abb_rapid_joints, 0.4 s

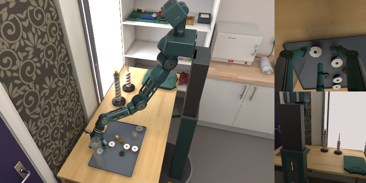R joints -38 27 56 16 -46 156, 466 334 59, -1 0 -100, -57 -82 0, 63, tips 0 -40 153, 34 20 153, -35 20 153. Torso joints 759. Base. Camera -56 1059 1271, 23 -73 -64, -96 -29 -1
MoveAbsJ [-38.4,27.2,55.9,15.7,-45.7,155.9], vmax, fine, tool0;
g_MoveTo 63.2;
Set_thumb [0.0,-40.2,152.6];
Set_index [34.2,19.7,152.7];
Set_middle [-34.6,20.0,152.9];
Set_torso [759.3];
Set_base [0.0,0.0,0.0];

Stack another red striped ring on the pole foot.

MoveAbsJ [-38.4,27.2,56.1,15.7,-45.9,155.9], vmax, fine, tool0;
Set_thumb [0.0,-40.3,152.6];
Set_index [34.4,20.0,152.8];
Set_middle [-34.8,19.8,152.8];
Set_torso [745.3];
Set_base [0.1,0.0,0.0];
